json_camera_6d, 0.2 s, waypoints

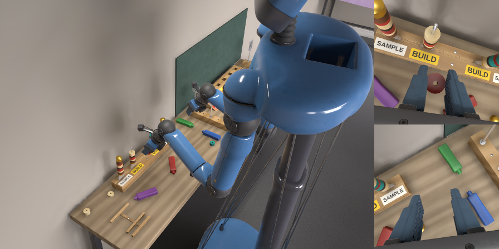R 29 -72 1776, -30 37 88, 80 -40 44, 41. L -186 117 1590, -45 45 77, 45 -63 63, 27. Base. Camera 1296, 3 -77 -64
{"right": {"position": [0.029, -0.072, 1.776], "rotation": [-0.515, -0.838, 0.179, 0.805, -0.401, 0.438], "gripper": 0.041}, "left": {"position": [-0.186, 0.117, 1.590], "rotation": [-0.767, -0.636, -0.080, 0.454, -0.627, 0.633], "gripper": 0.027}, "base": [0.000, 0.000, 0.000]}

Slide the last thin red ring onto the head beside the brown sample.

{"right": {"position": [0.067, -0.099, 1.802], "rotation": [-0.443, -0.867, 0.227, 0.864, -0.346, 0.365], "gripper": 0.041}, "left": {"position": [-0.215, 0.099, 1.584], "rotation": [-0.784, -0.614, -0.090, 0.426, -0.639, 0.640], "gripper": 0.001}, "base": [0.000, 0.000, 0.000]}
